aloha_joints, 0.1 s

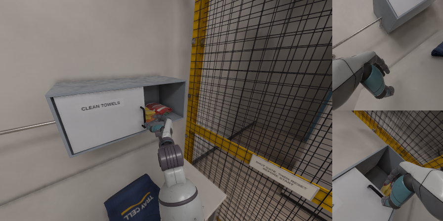R joints 23 -5 -6 130 -18 -51 86, 695 -134 504, 87 49 -6, 49 -85 20, 45, tips 21 25 153, 30 91 155, 6 91 154. L joints -42 38 31 137 23 -31 27, 393 462 194, 47 3 -88, -88 -5 -47, 47, tips 22 -24 153, 30 -91 155, 6 -92 155. Torso joints 560. Base. Head -18 22. Camera 128 -29 798, 88 -29 -37, -31 -95 0
[-0.733, 0.659, 0.547, 2.396, 0.398, -0.540, 0.468, 0.39, 0.022, -0.024, 0.153, 0.030, -0.091, 0.155, 0.006, -0.092, 0.155, 0.394, -0.089, -0.110, 2.270, -0.313, -0.888, 1.496, 0.38, 0.021, 0.025, 0.153, 0.030, 0.091, 0.155, 0.006, 0.091, 0.154, 0.560, 0.000, 0.000, 0.000, -0.315, 0.384]

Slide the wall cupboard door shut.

[-0.733, 0.659, 0.546, 2.395, 0.397, -0.540, 0.467, 0.39, 0.022, -0.024, 0.154, 0.030, -0.092, 0.155, 0.006, -0.092, 0.155, 0.399, -0.137, -0.132, 2.257, -0.398, -0.927, 1.628, 0.38, 0.021, 0.026, 0.153, 0.030, 0.091, 0.155, 0.006, 0.090, 0.154, 0.560, 0.000, 0.000, 0.000, -0.314, 0.385]
